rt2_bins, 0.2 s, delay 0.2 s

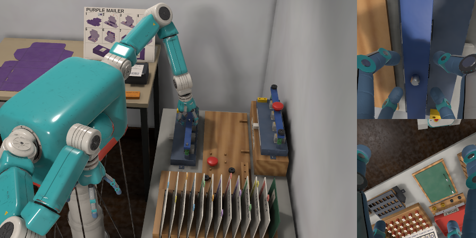R 282 -248 401, 0 0 -100, 79 62 0, 126, tips 0 -73 123, 72 0 123, 0 72 123, -72 0 123. L 220 530 102, 13 7 -99, -37 -92 -11, 56, tips 0 35 124, 35 0 123, 0 -34 123, -35 0 123. Base. Camera 896 -935 1388, -35 70 -62, 89 45 1

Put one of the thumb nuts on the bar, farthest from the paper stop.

0 128 128 128 128 128 128 0 128 128 128 128 128 128 128 128 128 128 128 128 140 114 137 128 131 107 164 128 123 128 124 128 128 128 132 128 133 128 128 128 128 128
